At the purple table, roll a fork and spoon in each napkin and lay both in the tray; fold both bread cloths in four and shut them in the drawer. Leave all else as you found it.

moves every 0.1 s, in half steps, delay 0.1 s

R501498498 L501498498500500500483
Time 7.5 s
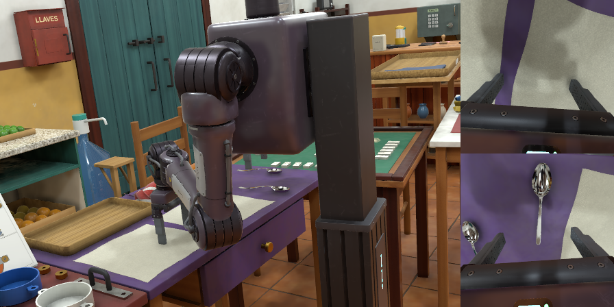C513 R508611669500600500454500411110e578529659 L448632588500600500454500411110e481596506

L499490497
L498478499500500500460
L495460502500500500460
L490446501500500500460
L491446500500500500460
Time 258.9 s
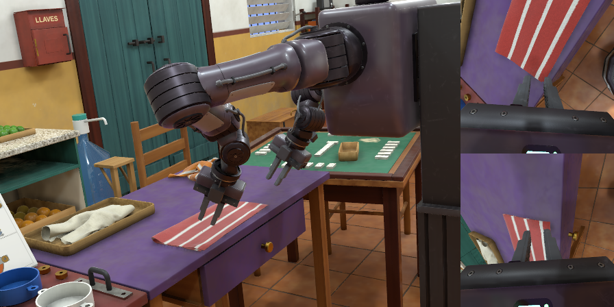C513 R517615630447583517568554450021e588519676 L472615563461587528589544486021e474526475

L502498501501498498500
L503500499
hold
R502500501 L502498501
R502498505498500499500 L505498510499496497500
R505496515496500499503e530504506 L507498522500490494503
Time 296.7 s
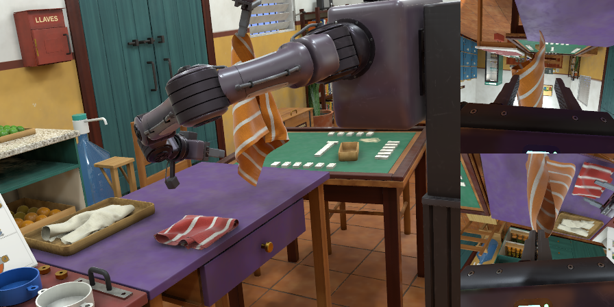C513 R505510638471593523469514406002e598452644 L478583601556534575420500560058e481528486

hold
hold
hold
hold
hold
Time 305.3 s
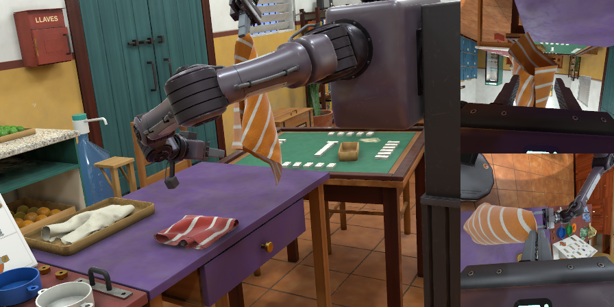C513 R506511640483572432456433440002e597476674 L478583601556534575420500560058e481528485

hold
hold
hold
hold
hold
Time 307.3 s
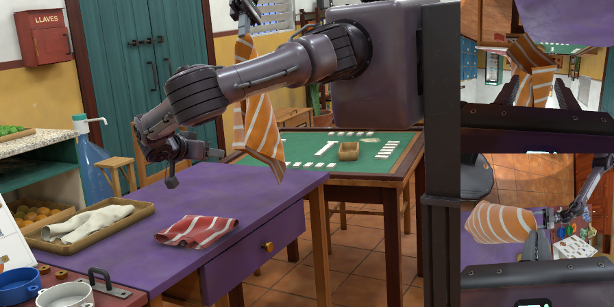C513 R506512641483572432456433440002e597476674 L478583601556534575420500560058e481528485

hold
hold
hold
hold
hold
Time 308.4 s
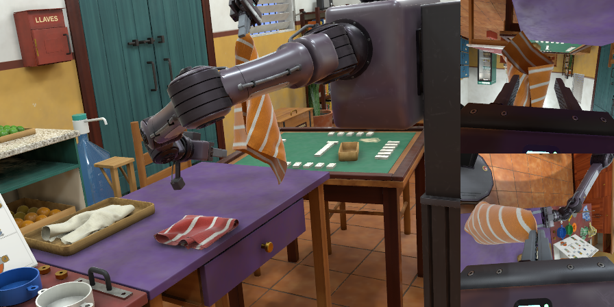C513 R506511641483571431454433442002e597477674 L480583602550532580415499553058e483529483

R502498501495506496500 L517500506505478498494
R503498503493506495500 L516500508505478498500
R503496503494506494500 L516500508504478499500
R503498503494506494500 L517500506504478499500
R504498501495504496500 L518500504507478498495
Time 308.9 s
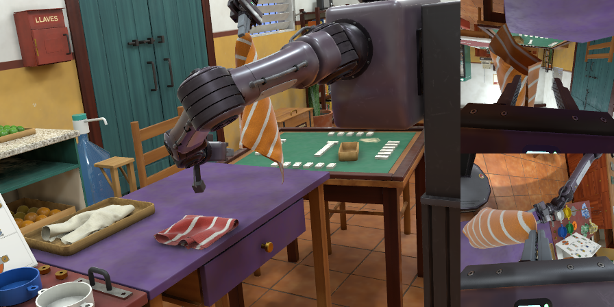C513 R506511641483568429447433448002e596478675 L484583604532528590406499534052e488529476

R502498501495504496500 L518500504507478498500
R502498501496506494500 L516500503505478498500
R504498501494506494500 L516500503505478498500
R504496501495506496500 L516500503504480499500
R504496501497504497500 L513500505503484499500
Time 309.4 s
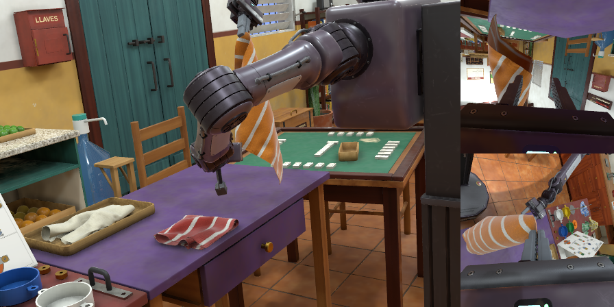C513 R506511642482565426441433455002e596480676 L488584605511522597401500512047e491529472

R504498501497502497500 L509500503503490499497
R503500499 L506500500
L503500499500498500500
hold
hold
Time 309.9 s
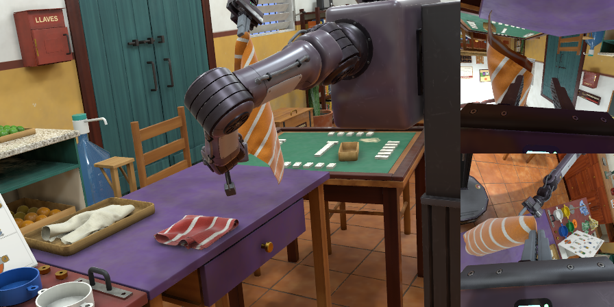C513 R506511642483564425439433456002e595480676 L489584606506521598400500506044e491530473

hold
hold
hold
hold
hold
hold
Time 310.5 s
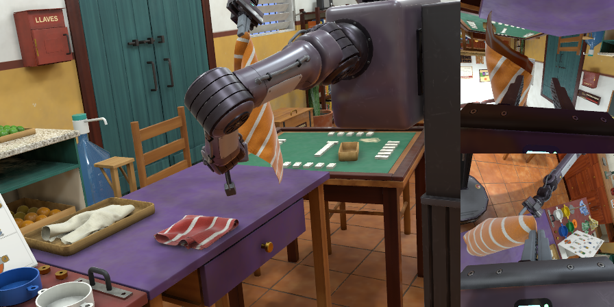C513 R506511642483564425440433456002e595480676 L489584606506521598400500506044e491530472

hold
hold
hold
hold
hold
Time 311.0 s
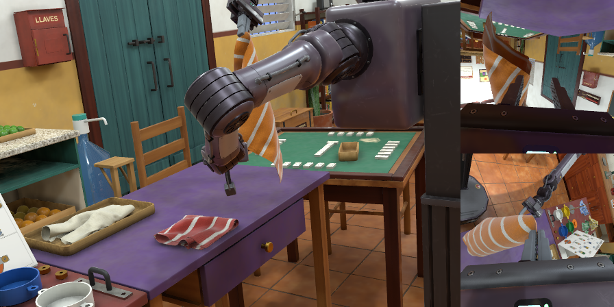C513 R506511642483564425440433456002e595480676 L489584606506521598400500506044e491530472

hold
L504500506502504501500
L504500514504508499497
L503500522507512498500
L503502529509516499500
L505502534509520499496
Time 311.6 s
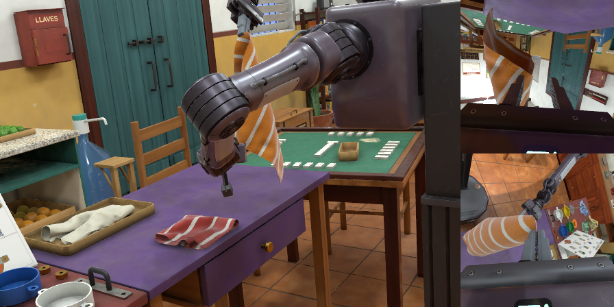C513 R506511642483564426440433456002e595480676 L489584610516516597401501516041e488534477

L505502535509520499494
L503502533511518500500
L505502529509518499500
L505500523506514500500
L503500516504510499500
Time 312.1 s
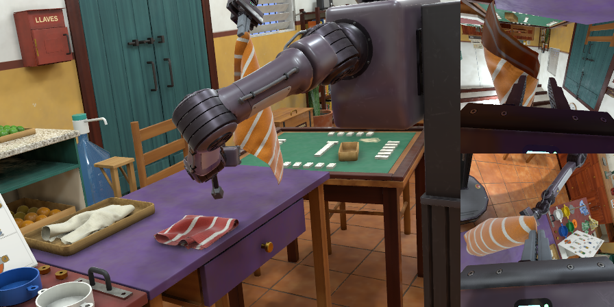C513 R506511642483564425440433456002e595480676 L490585619532508594405500532035e483540487

hold
L502498501
hold
hold
hold
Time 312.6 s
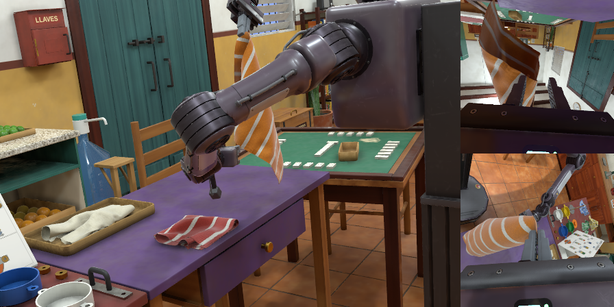C513 R506510642483564425440433456002e595480676 L490585620534507594406500534035e482541488

hold
hold
L501500498
hold
hold
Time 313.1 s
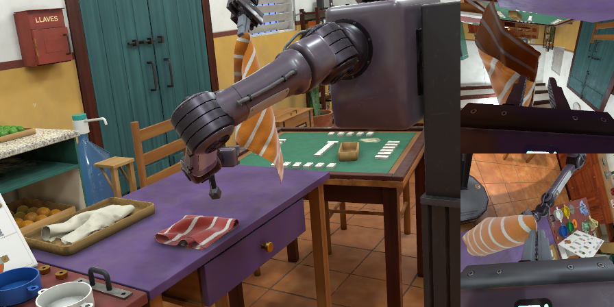C513 R506511642483564425440433456002e595480676 L490586620534507594406500534035e482541488

hold
L506500508500500500497e493502514
L509500518e491504520
L511498529500498500500e490508524
L515500537
L517500542499496502500
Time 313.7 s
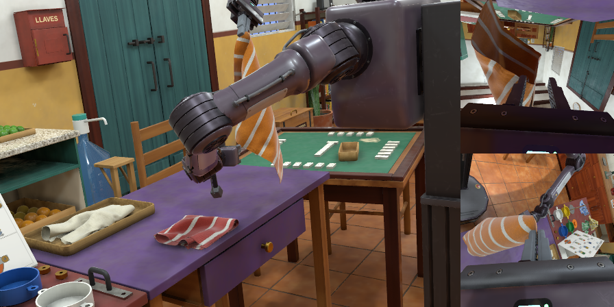C513 R506511642483564425440433456002e595480676 L491586624534507594406500534035e481542492

L516500544499496502496
L517500542500498500500
L517502538500498500500
L511500529
L508498520500498500500
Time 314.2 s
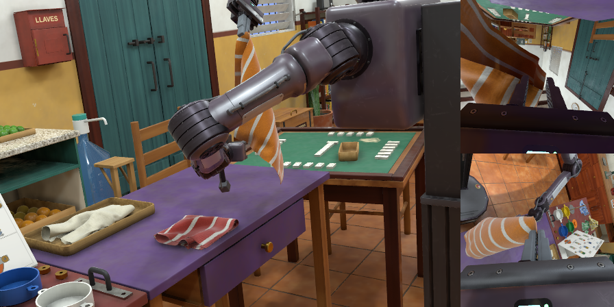C513 R506511642483564425440433456002e595480676 L495586636532507595405500532028e479547500

L506498508
hold
hold
hold
hold
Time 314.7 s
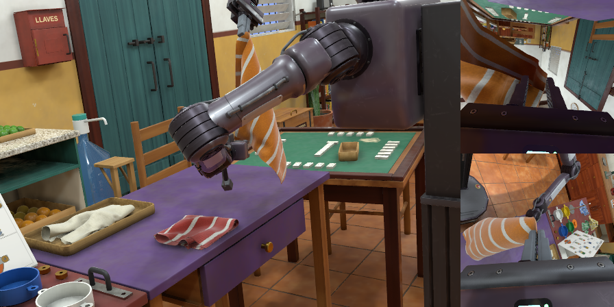C513 R506510642483564425440433456002e595480676 L496586638531507595405500531028e479548502

hold
hold
hold
hold
hold
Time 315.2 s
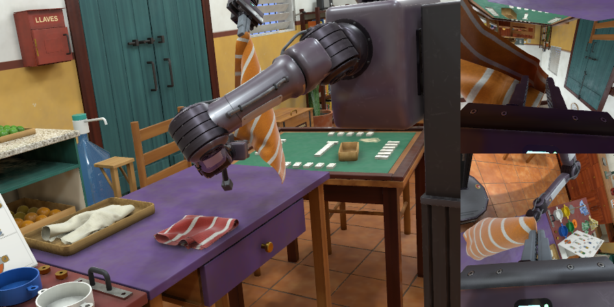C513 R506511642483564425440433456002e595480676 L496586638531507595405500531028e479548502

hold
hold
hold
hold
hold
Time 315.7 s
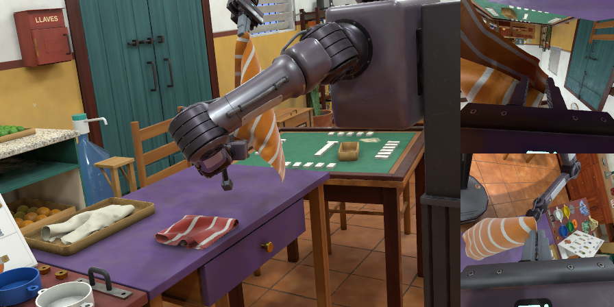C513 R506511642483564425440433456002e595480676 L496586638531507595405500531028e479548502

hold
hold
hold
hold
hold
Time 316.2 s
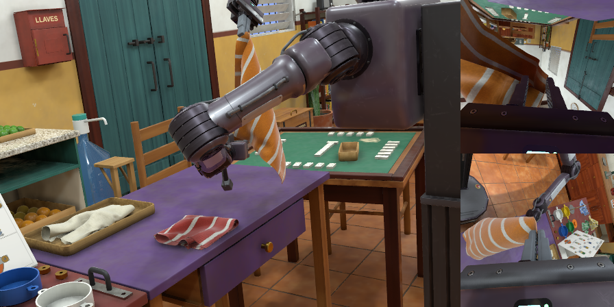C513 R506511642483564425440433456002e595480676 L496586638531507595405500531028e479548502

hold
hold
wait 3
L500500500500500500503
L497502501500500500509
L493504502
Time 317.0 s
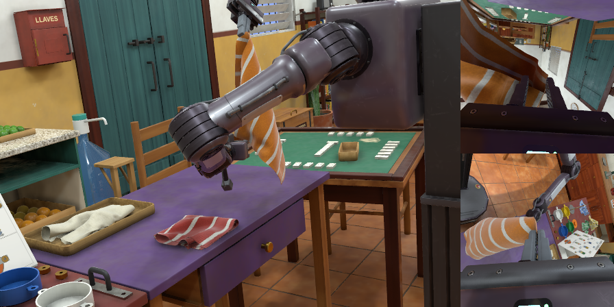C513 R506510642483564425440433456002e595480676 L496587638531507595405500531028e479548503

L490504503500500500512
L493502502
L496502501
hold
hold
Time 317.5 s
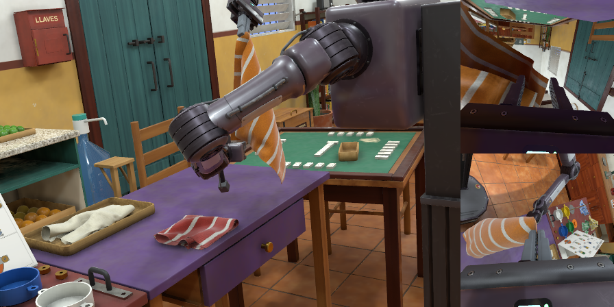C513 R506511642483564425440433456002e595480676 L493588639531507595405500531040e479548504

hold
hold
hold
hold
hold
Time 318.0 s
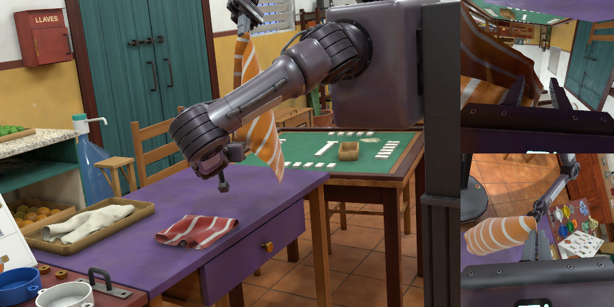C513 R506511642483564425440433456002e595480676 L493588639531507595405500531040e479548504

hold
hold
hold
hold
hold
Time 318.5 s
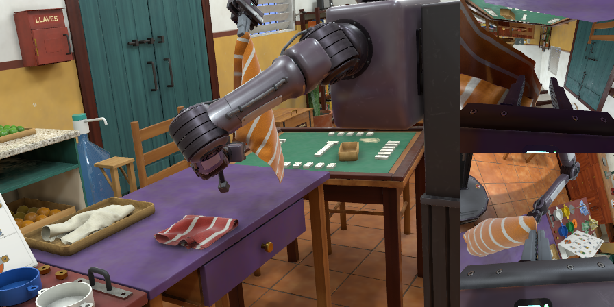C513 R506511642483564425440433456002e595480676 L493588639531507595405500531040e479548504

hold
hold
hold
hold
hold
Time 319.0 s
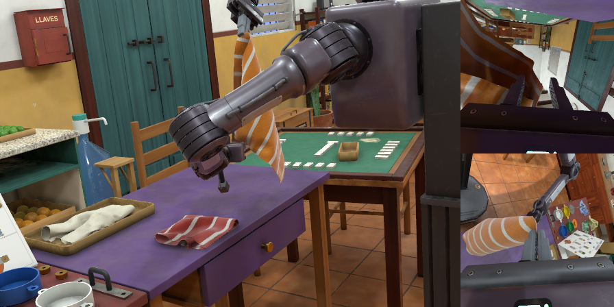C513 R506511642483564425440433456002e595480676 L493588639531507595405500531040e479548504

L502498501500500500488
L502496501500500500475
L501496503
L501496503500500500460
L499496502
L499494502
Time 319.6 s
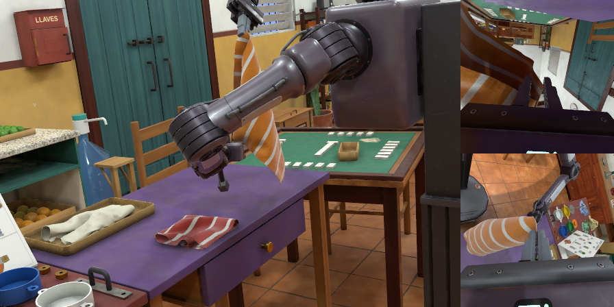C513 R506511642483564425440433456002e595480676 L493587640531507595405500531005e478548504

hold
hold
hold
hold
hold
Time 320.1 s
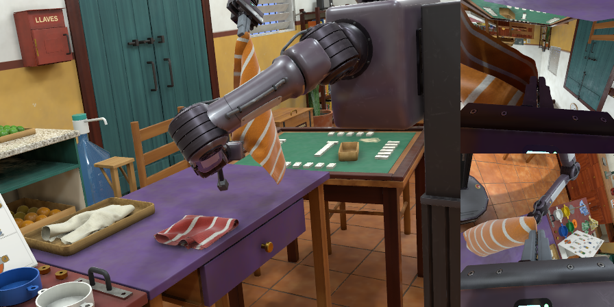C513 R506511642483564425440433456002e595480676 L493587640531507595405500531002e478548504

hold
hold
hold
hold
hold
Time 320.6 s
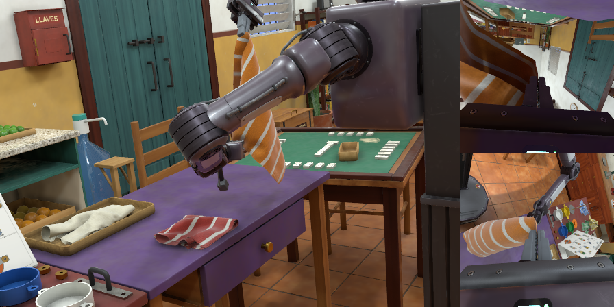C513 R506511642483564425440433456002e595480676 L493587640531507595405500531002e478548504

hold
hold
hold
hold
hold
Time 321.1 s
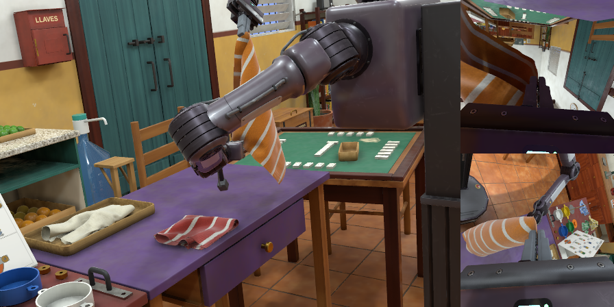C513 R506511642483564425440433456002e595480676 L493587640531507595405500531002e478548504

hold
hold
hold
hold
R506500500503498503500 L499494491495502502500
R509500503509496505500 L496488482490502505500
